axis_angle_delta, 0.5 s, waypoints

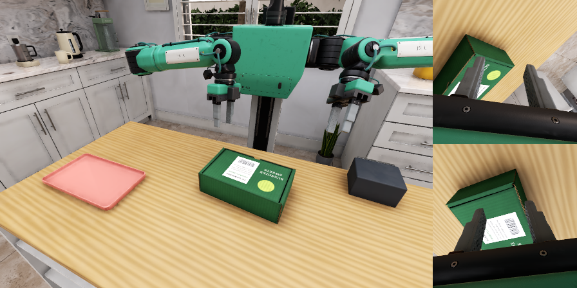R 532 -65 177, 18 4 -98, -92 37 -15, 50. L 525 265 209, 56 -10 -82, 78 38 49, 50. Base. Camera 1108 123 471, -79 -29 -53, -35 94 0

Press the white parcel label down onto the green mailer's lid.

right position: -3.7 -6.6 4.3; rotation: -0.29 -0.48 -0.83 10.1
left position: 0.0 -0.1 0.0; rotation: -0.06 -0.99 0.15 0.1
base: 0.0 0.0 -0.1
